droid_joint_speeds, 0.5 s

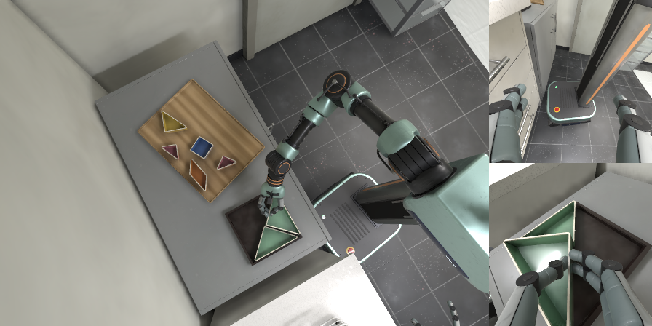R joints -29 60 106 92 -35 41, 422 -345 84, 50 50 -71, 65 -76 -8, 0, tips 0 -8 145, 12 6 145, -12 7 146. L joints -43 60 95 117 -76 -30, 165 328 49, -21 -82 -53, -98 16 14, 126, tips 0 75 145, 12 -74 147, -12 -74 147. Torso joints 779. Base. Camera 520 -378 1393, -11 -13 -99, -79 61 0

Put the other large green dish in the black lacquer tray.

[0.09, -0.05, -0.07, 0.01, -0.18, 0.09, 1.00, 0.000, 0.000, 0.000, 0.000, 0.000, 0.000, 0.000, 0.000, 0.000, 0.00, 0.00, 0.00, 0.00, 0.00, 0.00, 0.00, 0.000, 0.000, 0.000, 0.000, 0.000, 0.000, 0.000, 0.000, 0.000, 0.000, 0.000, 0.000, 0.000]
